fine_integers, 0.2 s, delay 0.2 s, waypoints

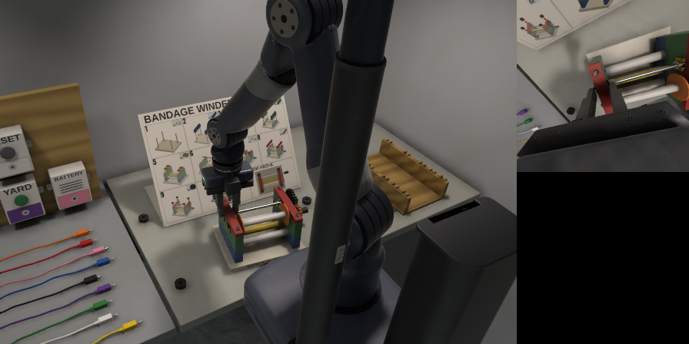R 369 109 116, 0 0 -100, -12 -99 0, 27. Base. Camera -409 462 851, 71 -39 -59, -46 -89 4
36853,10919,11609,31327,-1878,-42,2681,0,0,0

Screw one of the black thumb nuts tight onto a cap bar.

35115,14352,14173,31303,2168,-21,4581,-14,-11,1
